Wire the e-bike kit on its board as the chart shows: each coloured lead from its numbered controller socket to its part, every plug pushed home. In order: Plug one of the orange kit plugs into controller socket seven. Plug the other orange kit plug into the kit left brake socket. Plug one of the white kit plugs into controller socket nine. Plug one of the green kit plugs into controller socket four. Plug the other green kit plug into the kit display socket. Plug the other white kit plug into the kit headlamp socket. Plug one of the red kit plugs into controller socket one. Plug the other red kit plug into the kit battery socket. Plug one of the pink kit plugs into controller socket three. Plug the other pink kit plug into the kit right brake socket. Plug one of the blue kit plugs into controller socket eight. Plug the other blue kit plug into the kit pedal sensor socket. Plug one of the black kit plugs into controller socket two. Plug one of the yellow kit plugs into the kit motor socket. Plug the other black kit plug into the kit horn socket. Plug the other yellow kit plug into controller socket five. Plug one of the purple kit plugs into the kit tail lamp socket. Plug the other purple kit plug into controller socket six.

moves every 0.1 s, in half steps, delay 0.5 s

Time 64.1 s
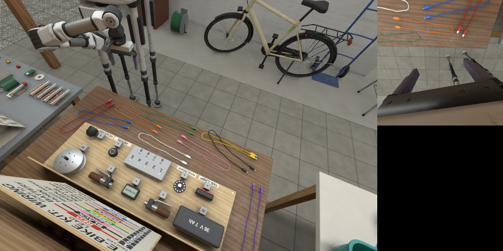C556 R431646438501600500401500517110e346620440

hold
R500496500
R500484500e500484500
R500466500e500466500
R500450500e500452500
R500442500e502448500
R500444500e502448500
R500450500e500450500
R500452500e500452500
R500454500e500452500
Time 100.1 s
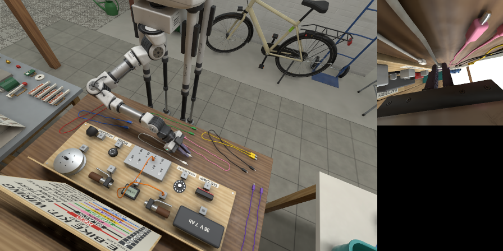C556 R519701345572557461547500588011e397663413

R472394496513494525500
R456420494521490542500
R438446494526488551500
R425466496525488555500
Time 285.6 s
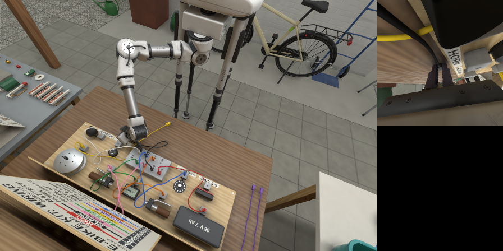C556 R426712374445575537443500418011e441618426

R500378498492510488500e497460552
R498408500483518476500e484490564
R498442500475524466500e481504567
R497460495467528462500e483508566
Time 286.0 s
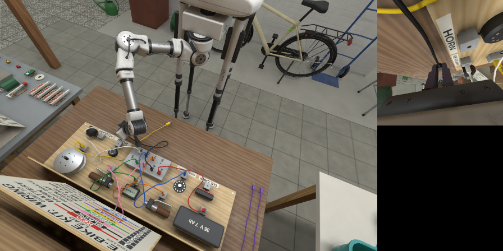C556 R426696374445575537444499417011e442607430

R500466492463530463500
R499468487461530465500
R500472484459528464500
R499478475456528468500
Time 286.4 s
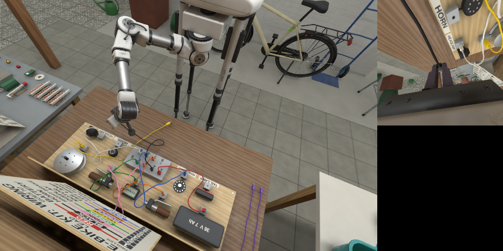C556 R426676374461586533435500424011e441601442

R501484469456530470500
R500492465455530472500e490536555
R498502463453528473500e490542553
R500514461452528477500
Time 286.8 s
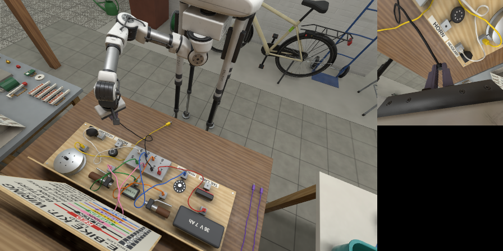C556 R426669372489598514421500439011e438605454

R502522464451528481500
R503532468449528482500
R502538474448528484500
R502546480447528488500
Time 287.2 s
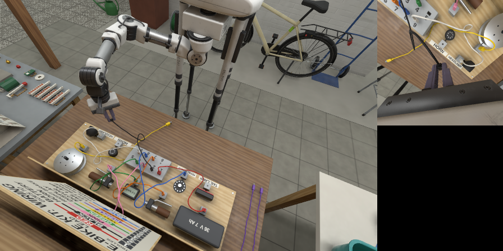C556 R426667365509598483410500456011e436612465

R504554482451526491500
R505574487462520494500
R504590491479510495500
R503588497492504498500
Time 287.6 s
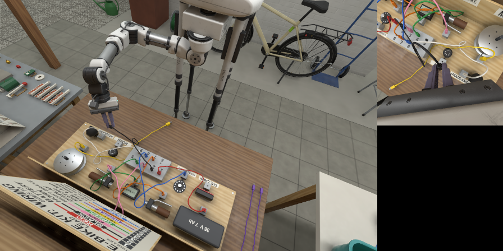C556 R426673358513585448403500475011e435627478

R502568498e506544499
R502536500
R500514500
hold
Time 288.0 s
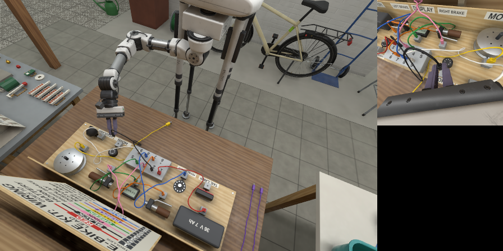C556 R426686355508567427401500489011e438644488

hold
hold
R500504500
R502510502498500498500
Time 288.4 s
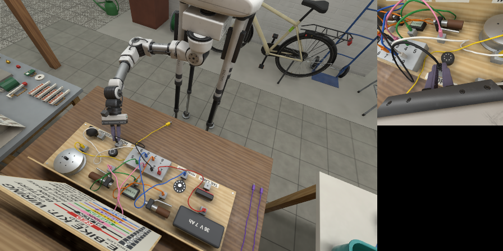C556 R426695355508567426401500490011e439650488

R502512502
R500512502
R500512500
R500514498
R500514498
R502516498
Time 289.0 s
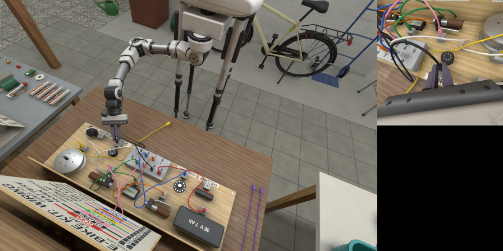C556 R427697355508567426401501490011e439651488

R502514498
hold
hold
R502514498
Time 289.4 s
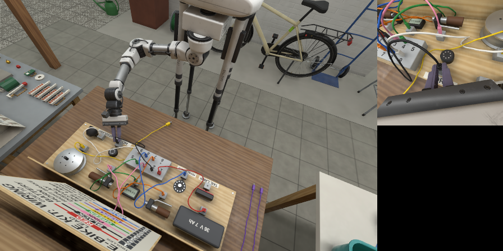C556 R426699356508566426401501490011e439652488

R502520500
R502524500
R502530498
hold
hold
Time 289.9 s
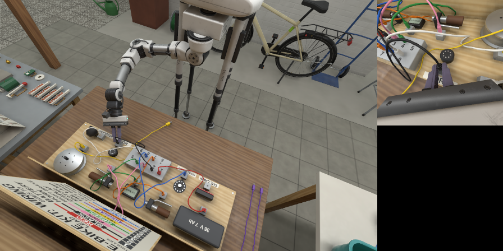C556 R426699356508566425401501490011e440653488

hold
R502512500
R502504502506500499510
R502502502506500499508
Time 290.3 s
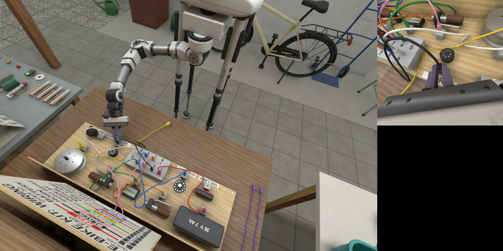C556 R426701356508565424401501490011e440654489

hold
hold
R500496502500500500500
R498476516498500502500
R495448532496500501500
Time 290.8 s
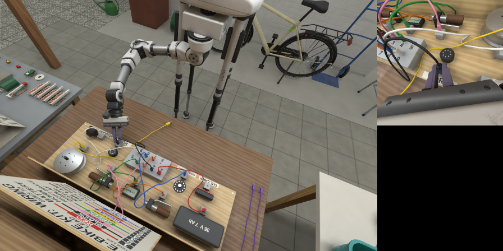C556 R426701356508566425400501490011e440653488

R494410544496500501500
R495384542498498500500
R497380530504486501500
R499396514512470503500
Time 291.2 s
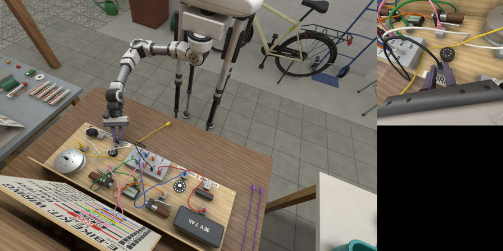C556 R426700356508567426400501490019e440653490

R504422501518454504500
R505442495520444504511
R510456494519438506500
R512464492518436510500
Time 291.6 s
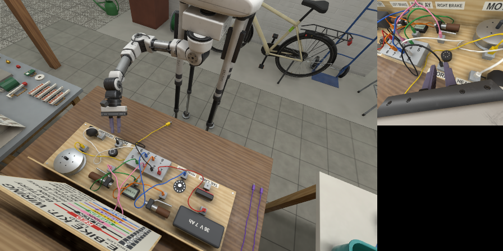C556 R425682364508565425401500489019e441643497

R517470489518436512500e480468405
R521474488517438514500e486466407
R523478489515438518500
R525482489514438520500
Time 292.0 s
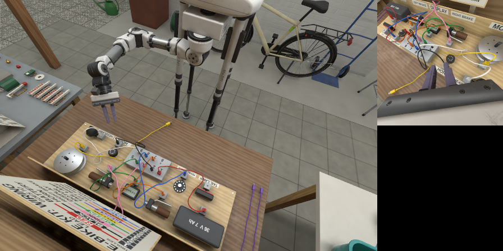C556 R426666365528574439409500458019e436635485

R528482486512438519500
R530488484510438521500
R532492485505438522500
R532492485503438521500
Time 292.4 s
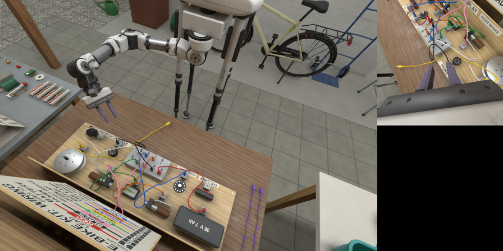C556 R430661363543583464436500423030e433628467

R534494485503438521500
R534496483501438523500e516458456
R536498484497438522500e515458469
R536496485493438521500
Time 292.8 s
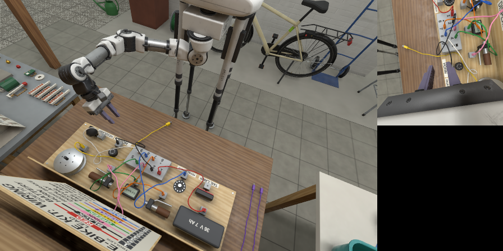C556 R436658361541590489475500403030e434621452

R536496485491438521500
R536498484490438518500
R538498484490438518500
R538498484486438515500
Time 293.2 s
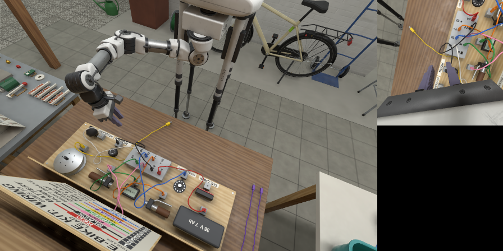C556 R442657357528596505518500402030e437614443

R540498486484436515500
R542498487483438513500
R541498489481438510500
R543498491480438508500
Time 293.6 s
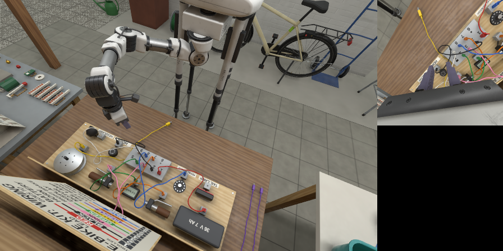C556 R450656354511599508558500419030e438611439

R542498497480438506500
R541498501479438503500
R540498505479438502500
R539498511478438499500
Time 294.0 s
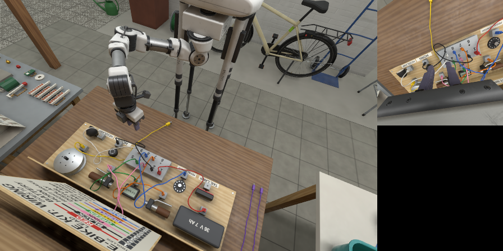C556 R458656352499600499587500451030e438611440

R537500518478438497500
R531500525479438493500e486564546
R526498532481436492500
R519498535482436490500
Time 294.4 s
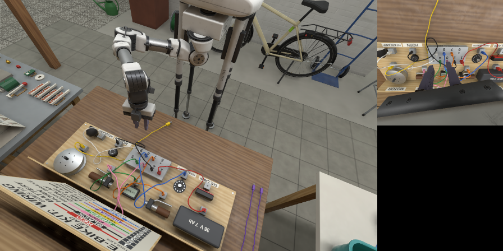C556 R466655351499599483600500493030e436616446

R512498538482438488500
R508498539483438486500
R505500540485438484500
R502500539487436483500
